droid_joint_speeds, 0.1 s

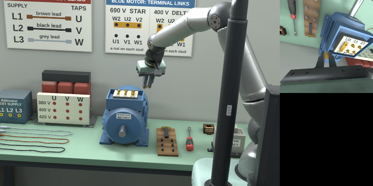R joints -74 22 -32 101 2 36 22, 454 403 256, 39 16 -91, -38 92 0, 13. Torso joints 514. Camera -1182 352 800, 94 5 -34, 6 -100 4

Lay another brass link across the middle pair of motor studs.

[-0.57, 0.49, -0.35, -0.69, -0.03, 0.72, 1.31, 1.00, 0.003]
